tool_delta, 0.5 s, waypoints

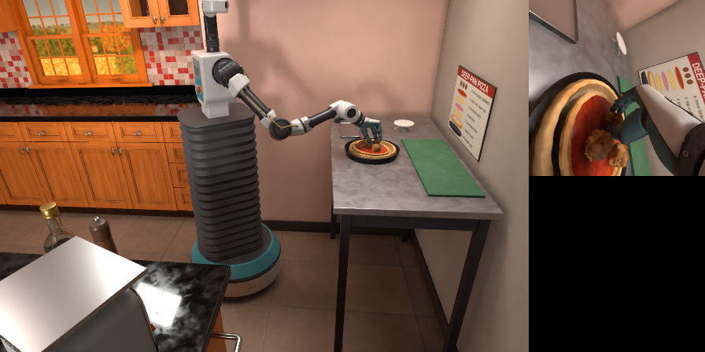R 490 685 1628, 38 89 -25, 74 -13 66, 28, tips 14 23 125, 24 64 125, 6 69 125, -10 43 56, -22 42 51. Base. Camera 740, -2 46 89, 100 5 0

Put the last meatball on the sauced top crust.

R493503486500500500530t501487500i500519500m500514500r500497504l500499503 B500500500
